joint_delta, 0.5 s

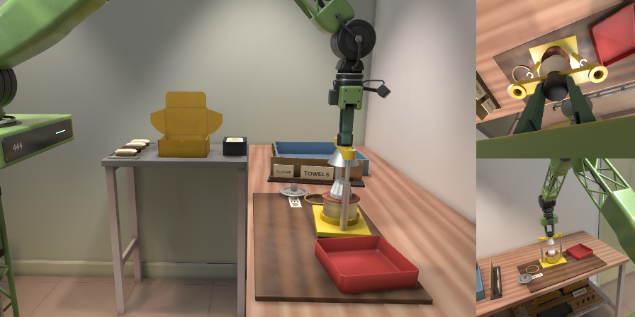R joints -1 50 87 0 43 5, 965 13 1053, 0 0 -100, -8 -100 0, 37. Torso joints 816. Base. Camera 734 -918 1237, -4 97 -24, 100 4 0

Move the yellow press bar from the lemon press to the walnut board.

R500490496500514500490 B500500500
